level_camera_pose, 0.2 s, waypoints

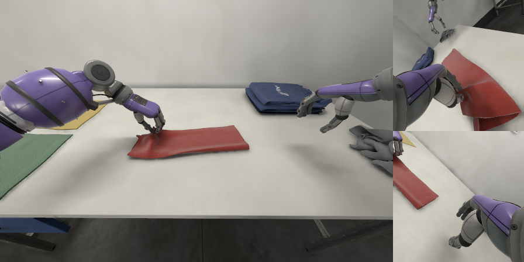R 344 225 316, -3 100 8, -34 -9 94, 55, tips 14 12 124, 21 82 125, 4 82 125, -13 82 121. L -161 311 378, 2 99 10, -100 2 0, 2, tips 16 -42 122, 21 -59 125, 4 -58 125, -13 -54 122. Base. Head 0 40. Camera 1167, 0 64 77, 100 0 0
R586556329497600508466491594055t500500500i500500500m500500500r500500500 L460578344502599510400502500002t500500500i500500500m500500500r500500500 B500500500 E500500

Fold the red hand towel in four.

R586556329497600509466490594055t500501500m500499500 L460581347502599511400502500000t501491497i500507498m500503499 B499500500 E500499
